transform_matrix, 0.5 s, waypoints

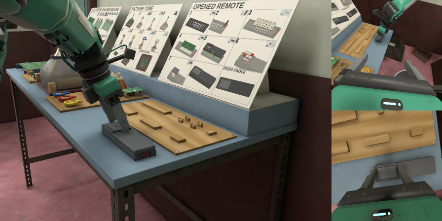R 594 -196 42, 36 4 -93, 14 -99 1, 66. L 412 82 243, 29 -76 -58, -94 -33 -4, 110. Camera 397 -886 292, 41 86 -30, 90 -43 0
right matrix: 0.924 0.135 0.358 0.594 0.131 -0.991 0.037 -0.196 0.360 0.013 -0.933 0.042; gripper: 0.066
left matrix: 0.157 -0.944 0.290 0.412 -0.556 -0.327 -0.764 0.082 0.816 -0.042 -0.576 0.243; gripper: 0.110

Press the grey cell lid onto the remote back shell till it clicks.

right matrix: 0.924 0.135 0.358 0.584 0.131 -0.991 0.037 -0.204 0.360 0.013 -0.933 0.075; gripper: 0.070
left matrix: 0.156 -0.944 0.291 0.412 -0.556 -0.327 -0.764 0.082 0.816 -0.043 -0.576 0.243
